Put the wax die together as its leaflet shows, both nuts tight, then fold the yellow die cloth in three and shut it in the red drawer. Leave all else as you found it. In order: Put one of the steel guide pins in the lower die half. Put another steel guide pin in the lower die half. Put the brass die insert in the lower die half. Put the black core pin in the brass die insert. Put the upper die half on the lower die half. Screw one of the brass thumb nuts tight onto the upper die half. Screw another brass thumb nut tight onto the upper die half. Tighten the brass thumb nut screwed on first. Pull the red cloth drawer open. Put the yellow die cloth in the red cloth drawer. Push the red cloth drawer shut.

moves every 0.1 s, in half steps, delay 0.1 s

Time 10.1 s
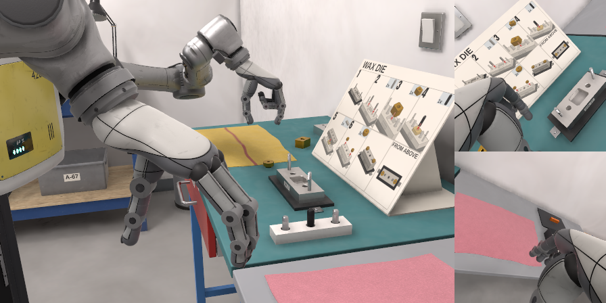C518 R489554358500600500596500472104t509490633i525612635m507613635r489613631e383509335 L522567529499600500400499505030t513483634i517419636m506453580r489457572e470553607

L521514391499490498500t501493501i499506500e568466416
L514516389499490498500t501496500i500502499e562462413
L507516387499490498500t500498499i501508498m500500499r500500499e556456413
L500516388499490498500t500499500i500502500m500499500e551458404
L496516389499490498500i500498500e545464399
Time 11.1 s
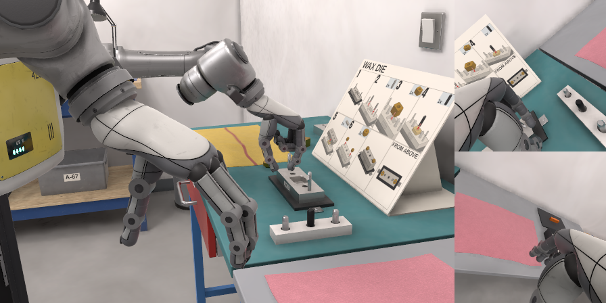C518 R489554358500600500596500472104t509490633i525612635m507613635r489613631e382509335 L526577466500600501401500486002t517463632i518436633m507453577r489457568e497532549

L492526406497490500500
L494532433
L496536469t500501500
L498528494
hold
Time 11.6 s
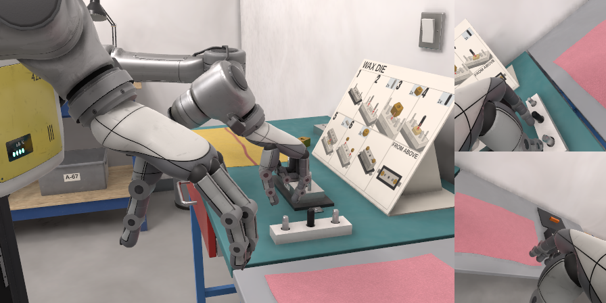C518 R489554358500600500596500472104t509490633i525612635m507613635r489613631e383509335 L525585448500600501402500480012t515469635i517429636m507453580r489457571e497537533

L498502504
hold
hold
hold
hold
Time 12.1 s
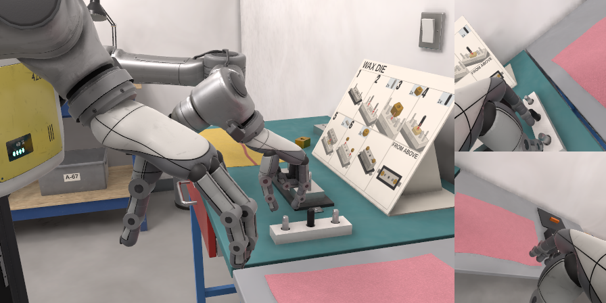C518 R489554358500600500596500472104t509490633i525612635m507613635r489613631e382509335 L525586448500600500402500480012t515470635i517429636m507453580r489457571e497538533

L497496505
hold
hold
hold
L498510501
L498520501
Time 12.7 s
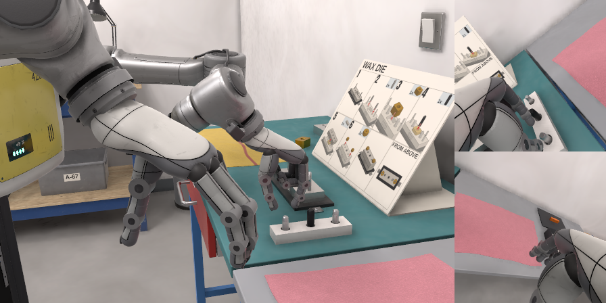C518 R489554358500600500596500472104t509490633i525612635m507613635r489613631e382509335 L524586449500600500402500480012t515470635i517429636m507453580r489457571e497538533

L498526501
L498526501
L498526501e498512494
L498520501e499504496
L498510501e499506496
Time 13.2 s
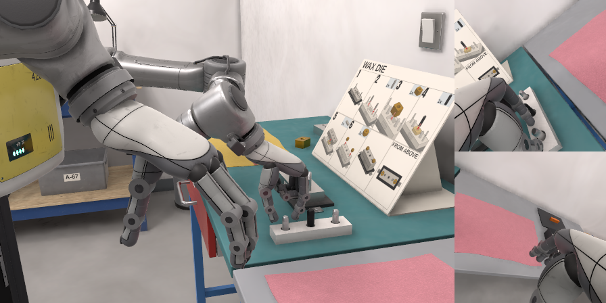C518 R489554358500600500596500472104t509490633i525612635m507613635r489613631e382508335 L525593448500600500402500480012t515470635i517429636m507453580r489457571e497541533

Le499508496
hold
hold
Lt501497500i500502500
Lt501494500i500505500
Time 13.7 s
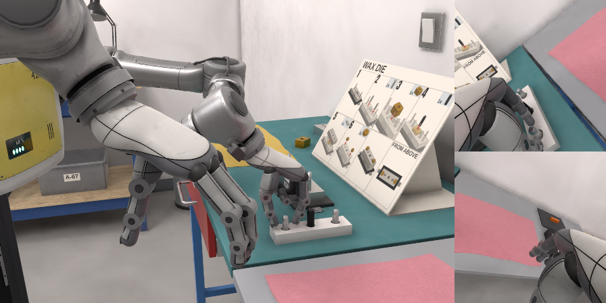C518 R489554358500600500596500472104t509490633i525612635m507613635r489613631e382508335 L525594448500600500402500480012t515469635i517430636m507453580r489457571e496542533

Lt501494500i500505500
Lt501495500i500506500
Lt501495500i500506500
Lt501495500i501506500
Lt500498499i500503499
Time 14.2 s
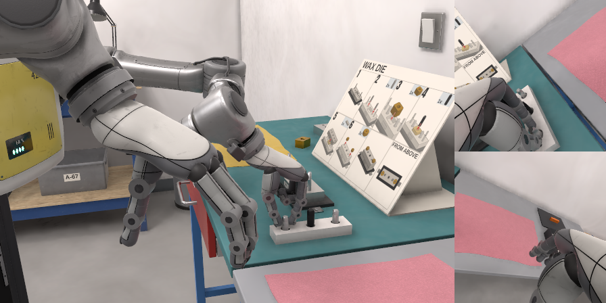C518 R489554358500600500596500472104t509490633i525612635m507613635r489613631e382508335 L525594448500600500402500480001t516462635i517437636m507453580r489457571e496542533

Lt500494497i501507497m500500499r500500499
Lt501490496i502510496m500500496r500500497
Lt501488496i502511496
L498496501t501488497m500500497r500500497
L498482501t501489497m500500497r500500497
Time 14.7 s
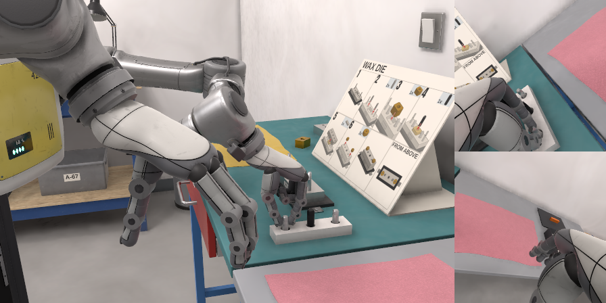C518 R489554358500600500596500472104t509490633i525612635m507613635r489613631e382508335 L525594448500600500402500480000t517461634i517438635m507452576r489457568e496542533

L498464501t501489497m500500497r500500497
L498440504t501489496m500500497r500499497
L499424508t501489496m500500497r500499497e506434500
L508420530e504418526
L519424558t501489497m500500497r500499497e502430551
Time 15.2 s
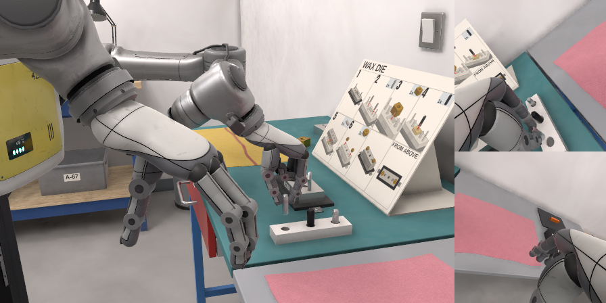C518 R489554358500600500596500472104t509490633i525612635m507613635r489613631e382509335 L525579450500600500402500480000t517461634i517438635m507452572r489456563e497530535

L529450587
L536478604t501489497m500500497r500499498
L537494611
L537496611e486498595
L537496609e480492595
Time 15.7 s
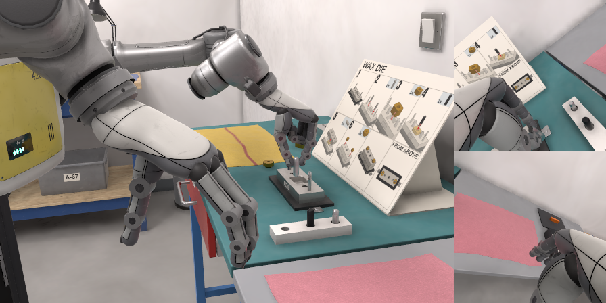C518 R489554358500600500596500472104t509490633i525612635m507613635r489613631e382509335 L534573473500600500402500480000t517461634i517438635m507452568r489454560e497525555

L534504606
L526534584
L518562556
L508564527
L502548509
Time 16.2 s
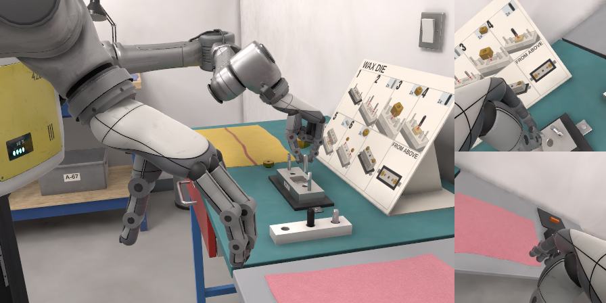C518 R489554358500600500596500472104t509490633i525612635m507613635r489613631e382509335 L541581494499600500402499480000t517461634i517438635m507452568r489454560e492528575

L497524500
hold
hold
hold
L500500503
L500504503
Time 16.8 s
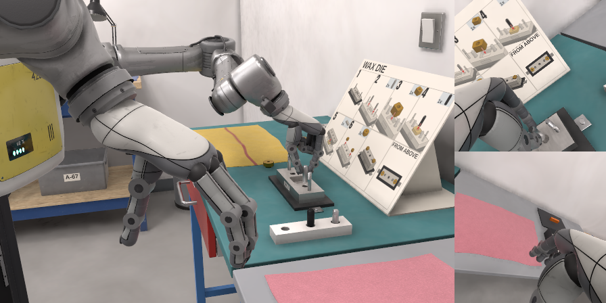C518 R489554358500600500596500472104t509490633i525612635m507613635r489613631e382509335 L541586494500600500402500480000t517461634i517438635m507452568r489454560e491532576

L498508501
L498508501
L498508501
L497510503
L497510503
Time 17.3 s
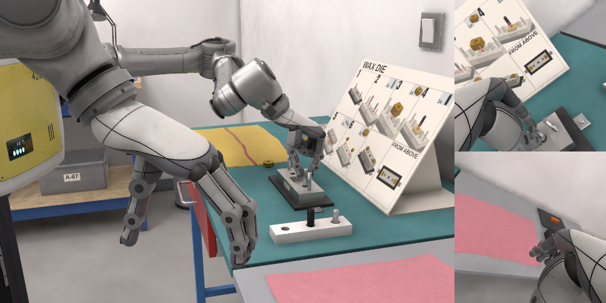C518 R489554358500600500596500472104t509490633i525612635m507613635r489613631e382509335 L541588493500600500402500480000t517461634i517438635m507452568r489454560e492534576

L498510504e502502496
L500508503e502498496
L498508501
L498508501
hold
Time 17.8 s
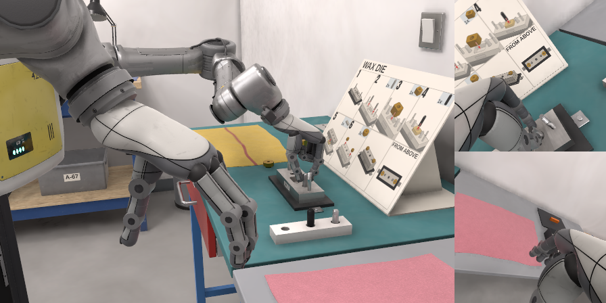C518 R489554358500600500596500472104t509490633i525612635m507613635r489613631e382509335 L541591494500600500402500480000t517461634i517438635m507452568r489454560e492534575

hold
hold
Lt501494498i501505498
Lt500501500i500501500
Li500499500
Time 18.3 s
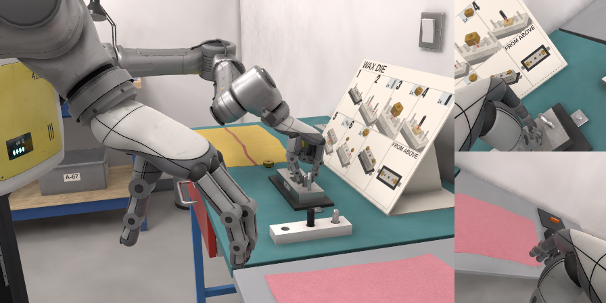C518 R489554358500600500596500472104t509490633i525612635m507613635r489613631e382509335 L541592494500600500402500480001t517462634i518438635m507452568r489454560e492534575

hold
L497500503t500501500i500499500
Li500499500
Lt499505500i499495500m500500501r500500501
Lt499506500i499493500m500502504r500501505
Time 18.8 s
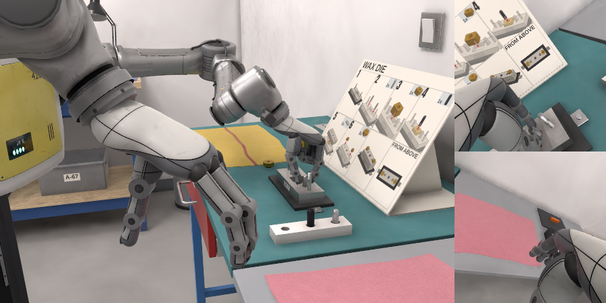C518 R489554358500600500596500472104t509490633i525612635m507613635r489613631e382509335 L541592494500600500402500480004t516464634i517436636m507452568r489454560e492535575

Lm500501507r500501506
Lm500500505r500501506
Lm500500503r500501506
Lm500500502
Lm500500502
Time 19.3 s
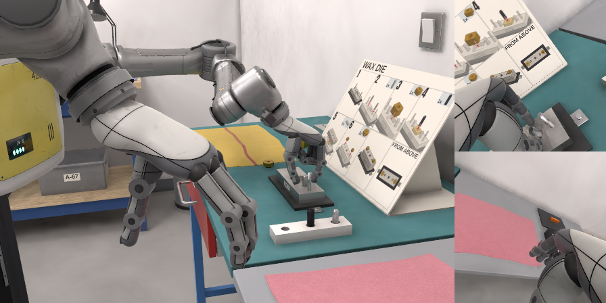C518 R489554358500600500596500472104t509490633i525612635m507613635r489613631e382509335 L541592494500600500402500480012t515470634i517429636m507453575r489456569e491535575

Lm500500502
L500488503m500500502r500500501
L500470503m500500502
L499448498m500500502
L499428493m500500502
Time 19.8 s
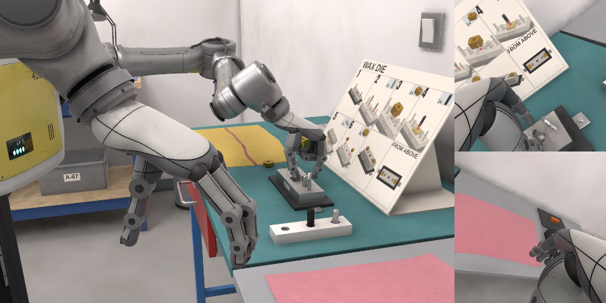C518 R489554358500600500596500472104t509490633i525612635m507613635r489613631e382509335 L541588494500600500402500480012t515470634i517429636m507454578r489456571e491533576

L505432469m500499502
L511458437
L517486410e526494405
L520500402e523500399
R498498501 L518506402e518506399
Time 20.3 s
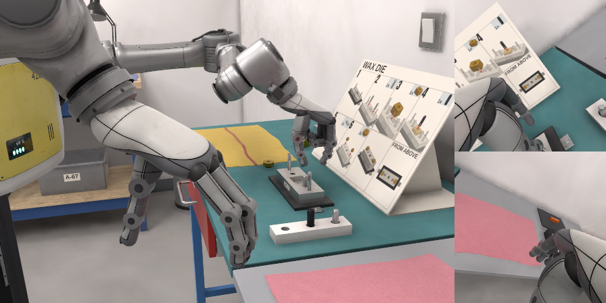C518 R489554358500600500596500472104t509490633i525612635m507613635r489613631e382509335 L545577476499600500402499480013t515470634i517429636m507453580r489456571e496527558

L516508403e514512397
L515514412e508516403
L515520423e503518412
L509532447e500524436
L504532475e499524466
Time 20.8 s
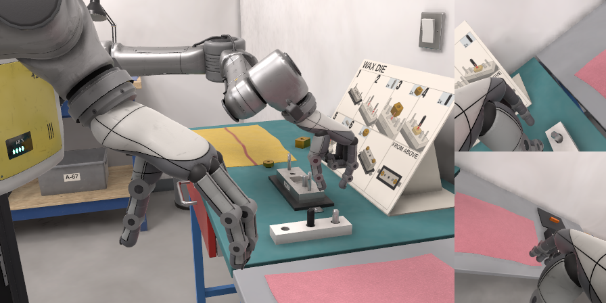C518 R489554358500600500596500472104t509490633i525612635m507613635r489613631e382509335 L549582454499600501402499480013t515470634i517429636m507453580r489456571e497531536

L502526496e499520487
Le500510494
hold
hold
hold
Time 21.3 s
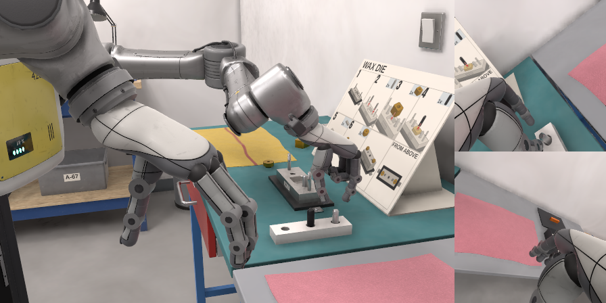C518 R489554358500600500596500472104t509490633i525612635m507613635r489613631e382509335 L549586453500600500402500480013t515470634i517429636m507453580r489456571e497533535

L497510503
L497520503
L497526503
L498526501
L498524501
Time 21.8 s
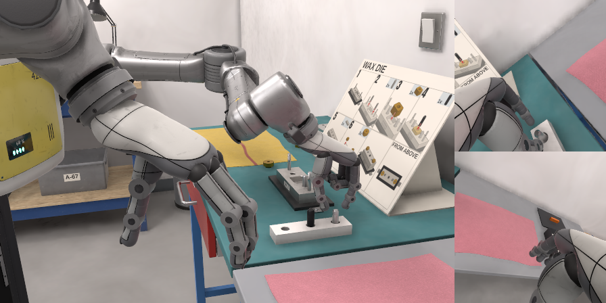C518 R489554358500600500596500472104t509490633i525612635m507613635r489613631e382509335 L549590453500600500402500480013t515470634i517429636m507453580r489456571e497535535

L498520501
L498512501
hold
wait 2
Lt501496500i500504500
Lt501495500i500506500
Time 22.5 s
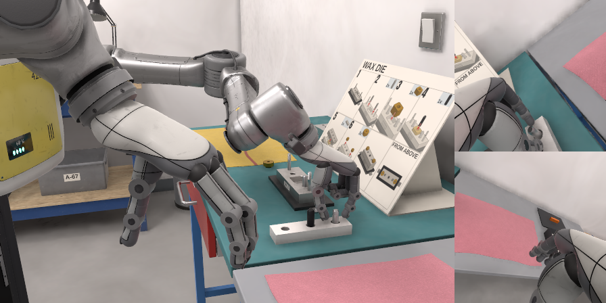C518 R489554358500600500596500472104t509490633i525612635m507613635r489613631e382509335 L549594453500600500402500480013t515470634i517429636m507453580r489456571e497538534

Lt501495500i500506500
Lt501496500i501506500
Lt501496500i501506500
Lt501496500i501506500
Lt500499500i500503499
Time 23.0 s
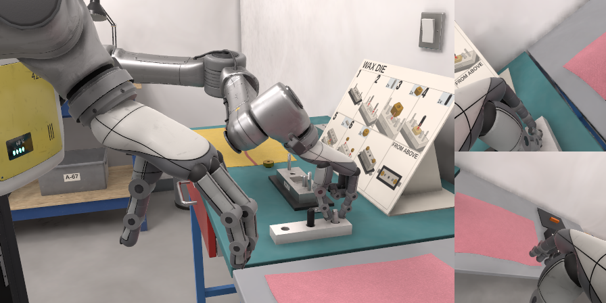C518 R489554358500600500596500472104t509490633i525612635m507613635r489613631e382509335 L549594453500600500402500480002t516463635i517437636m507453580r489456571e497538534

Lt501495498i501506497m500500499r500500499
Lt501490497i502510496m500500496r500500497
Lt501488496i502511496
L497490503t501489496m500500497r500500497
L497476503t501489496i501511496m500500497r500500497
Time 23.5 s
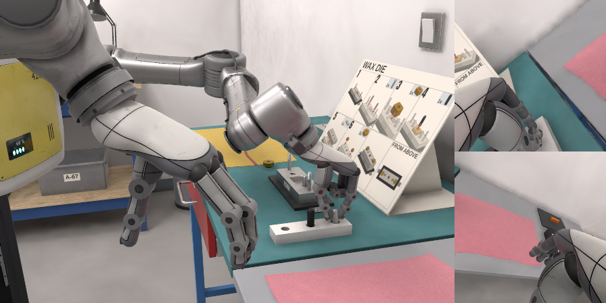C518 R489554358500600500596500472104t509490633i525612635m507613635r489613631e382509335 L549594453500600500402500480000t516462634i518439635m507453576r489456569e497538535

L498458501t501489497m500500497r500500497
L498442501t501489497m500500497r500499497e500466497
L495428512t501489497m500500497r500499497e502456506
L494418529e501454523
L488432556t501489497m500500497r500499497e501466550
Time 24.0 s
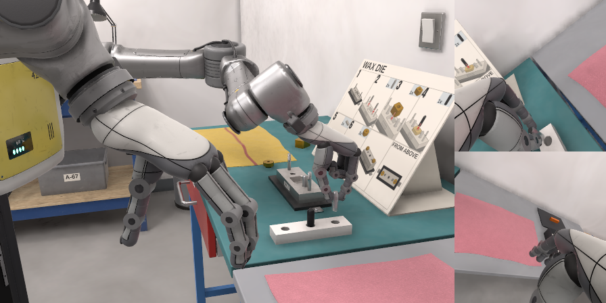C518 R489554358500600500596500472104t509490633i525612635m507613635r489613631e382508335 L549583453500600500402500480000t516462634i517439635m507452573r489455564e497531536

L482458582t501489497m500500497r500499497e498476576
L479486601t501489497m500500497
L479494606t501489496m500499498r500499499
L479494606t501489496
L476498606t501489496
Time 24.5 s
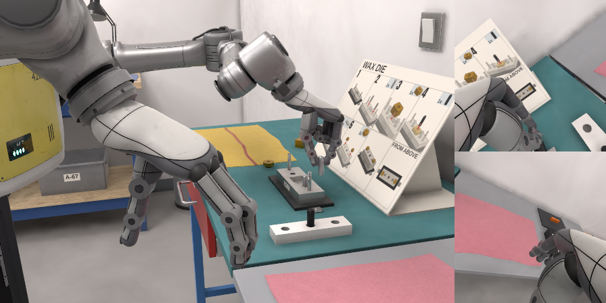C518 R489554358500600500596500472104t509490633i525612635m507613635r489613631e382509335 L544573476501600500402500480000t517462634i517439635m507452568r489454561e495526562

L476498606t501489497e471490597
L478496608t501489497
L479500606t501489497
L478508605t501489497
L480528587t501489497
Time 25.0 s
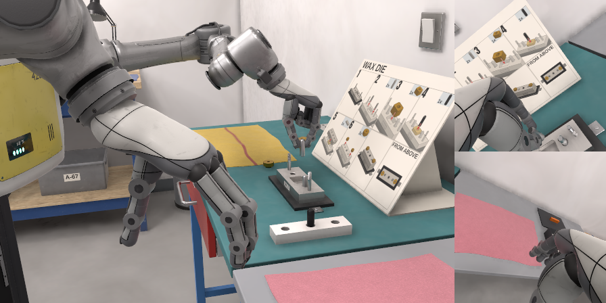C518 R489554358500600500596500472104t509490633i525612635m507613635r489613631e382509335 L539573503500600500402500480001t517462634i517439635m507451568r489454560e486524588

L488554556t501489497
L494564527t501489496
L498552510t501489496e500524506
L497532503t501489496
Lt501489497
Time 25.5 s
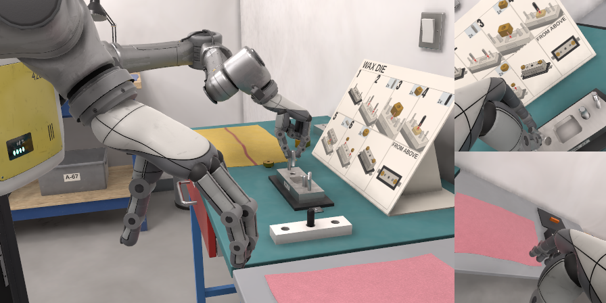C518 R489554358500600500596500472104t509490633i525612635m507613635r489613631e382508335 L537585514500600500402500480001t517462634i517439635m507451568r489454560e482529594

Lt500489497
Lt500489497
Lt500489497
Lt500489497
Lt500489496
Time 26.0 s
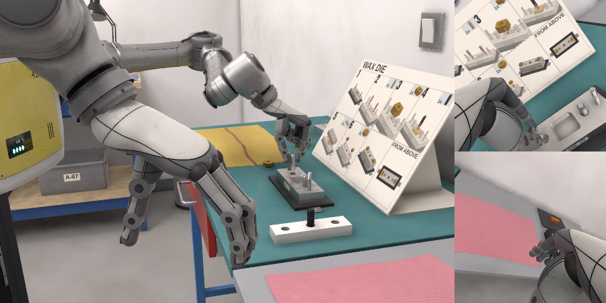C518 R489554358500600500596500472104t509490633i525612635m507613635r489613631e382508335 L537586514500600500402500480001t516462634i517439635m507451568r489454560e482530594

L500498500t500489496
Lt500489496
L497500500t500489497
Lt500489497
Lt500489497
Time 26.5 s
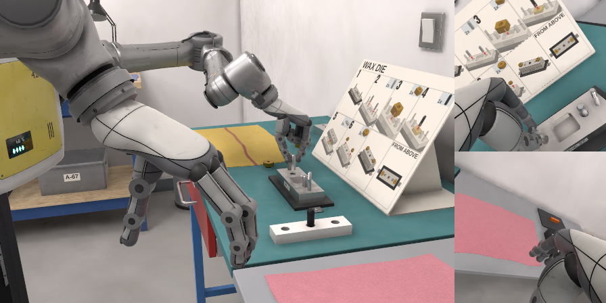C518 R489554358500600500596500472104t509490633i525612635m507613635r489613631e382508335 L537586513500600500402500480001t517462634i517439635m507451568r489454560e482530594

Lt500489497
L498502501t500489496
L497506503t500489496
L497508503t500489496
L497508503t500489497
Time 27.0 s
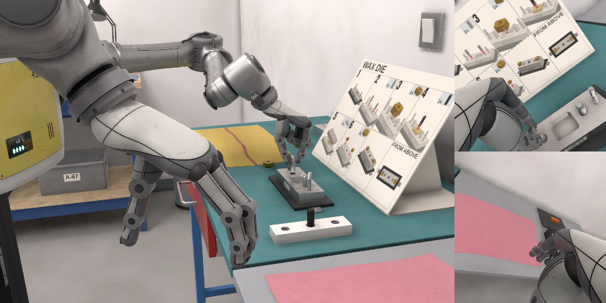C518 R489554358500600500596500472104t509490633i525612635m507613635r489613631e382508335 L537587514500600500402500480001t517462634i517439635m507451568r489454560e482531594

L498508501t500489497
L498508501t500489497
L498510501t500489497
L498510501t500489497
L498510501t500489496
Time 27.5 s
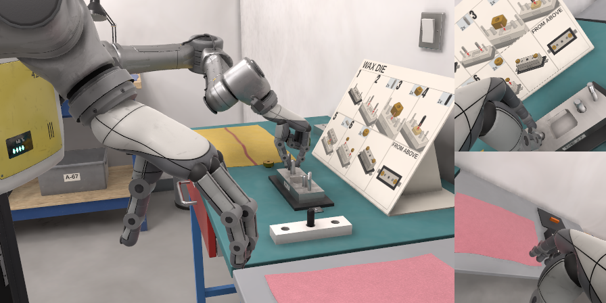C518 R489554358500600500596500472104t509490633i525612635m507613635r489613631e382508335 L537590514500600500402500480001t516462634i517439635m507451568r489454560e482532594

L498508501t500489496
Lt500489496
Lt500489497
L497498503t500489497
Lt500489497
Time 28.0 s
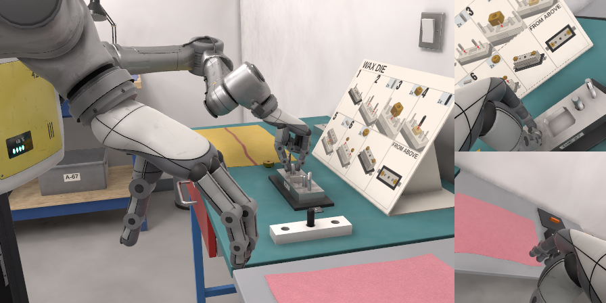C518 R489554358500600500596500472104t509490633i525612635m507613635r489613631e382508335 L537592513500600500402500480001t517462634i517439635m507451568r489454560e483533594

Lt500489497
Lt500489496
Lt500495498i501506498
Lt500501500i500501500
Li500499500
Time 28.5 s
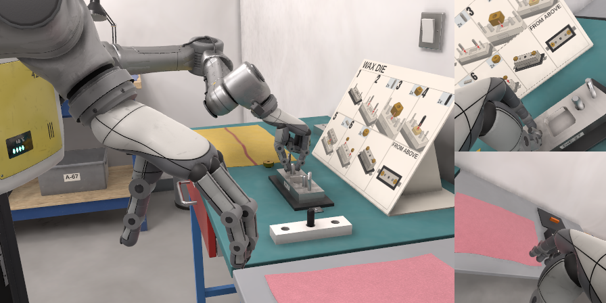C518 R489554358500600500596500472104t509490633i525612635m507613635r489613631e382508335 L537592514500600500402500480002t516463634i517438635m507451568r489454560e482533594

hold
Lt500501500i500499500
Li500499500
Lt499505500i499495500m500500501
Lt499508500i499490500m500499504r500502505
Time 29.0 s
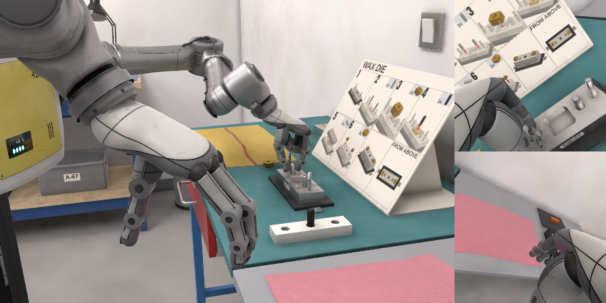C518 R489554358500600500596500472104t509490633i525612635m507613635r489613631e382508335 L537592514500600500402500480006t516465634i517435636m507451568r489454560e482533594

Lt498510500i499488500m500501507r500501506
Lt498511500i499488500m500504506r500501506
Li500492500m499502506r500501506
Lm499501504
Lm499499504
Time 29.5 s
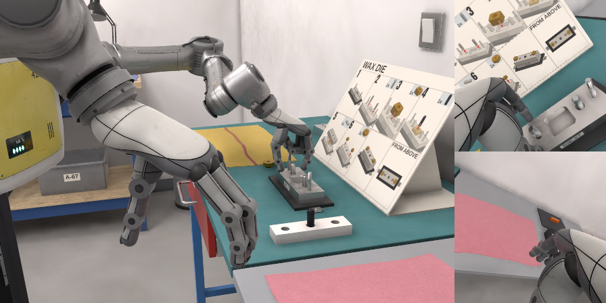C518 R489554358500600500596500472104t509490633i525612635m507613635r489613631e382508335 L537592514500600500402500480026t514479634i516420636m507454578r489456570e482533594

Lr500500501
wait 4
L498488501
L498468501
L501444507
L502424517500502500500e491452514
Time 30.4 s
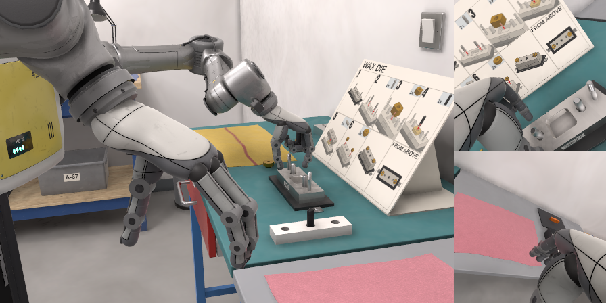C518 R489554358500600500596500472104t509490633i525612635m507613635r489613631e382508335 L537587514500600500402500480027t514479634i516419636m506453580r489456571e482530594

L507430542500512500500
L514460573500526500500
L518488599500534500500
L520500610500538500500
L521502612499538498500
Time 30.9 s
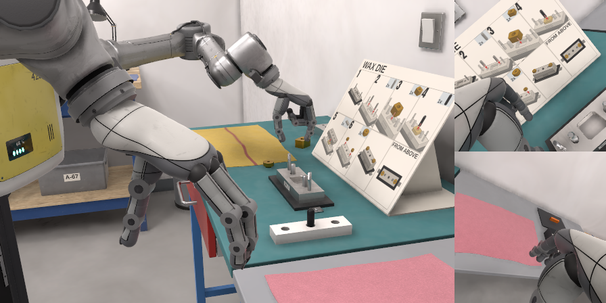C518 R489554358500600500596500472104t509490633i525612635m507613635r489613631e382509335 L540577530500600501400500499027t514479634i516419636m506453580r489456571e468522610

L524504612499538498500e428474558
L523506611500538500500
L521506612500538500500
L523506613497536500500
L524502612499536498500
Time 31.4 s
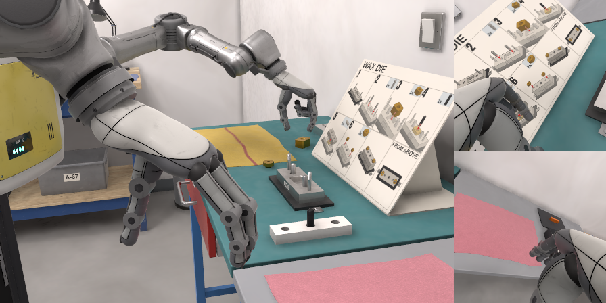C518 R489554358500600500596500472104t509490633i525612635m507613635r489613631e382509335 L547578558500600501406499534027t514479634i516419636m506453580r489456571e452515622

L523502611500538500500
L523504611500538500500
L519512598500534500500
L515528577502528499500
L508538552502518499500
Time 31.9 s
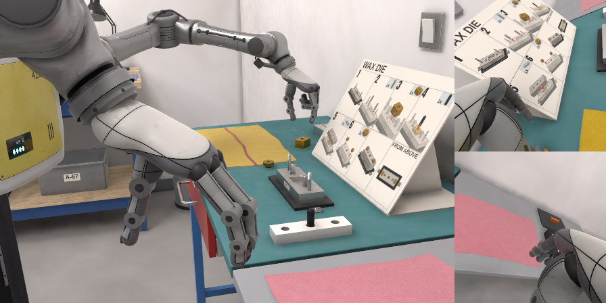C518 R489554358500600500596500472104t509490633i525612635m507613635r489613631e382509335 L553581586500600500421500562027t514479634i516419636m506453580r489456571e451516623

L503542524500508500500
L498530507
L497512500
hold
hold
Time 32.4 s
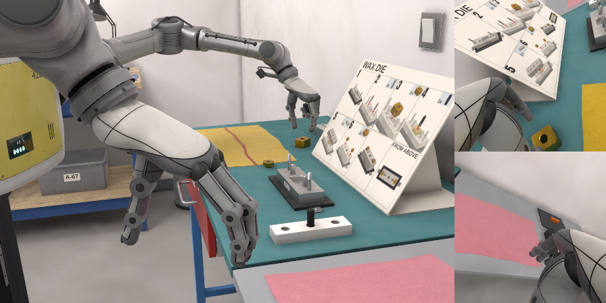C518 R489554358500600500596500472104t509490633i525612635m507613635r489613631e382509335 L554588591500600499425500566027t514479634i516419636m506453580r489456571e452519623

hold
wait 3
L497498497
hold
hold
hold
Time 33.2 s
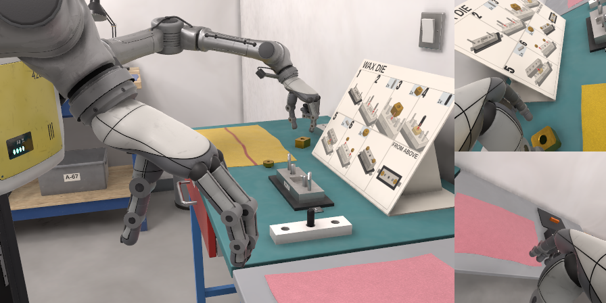C518 R489554358500600500596500472104t509490633i525612635m507613635r489613631e382509335 L554588590500600500425500566027t514479634i516419636m506453580r489456571e452519623

L498510501
L497522503e509504495
L496528501
L497526500
L497526500
L497522503502502499500
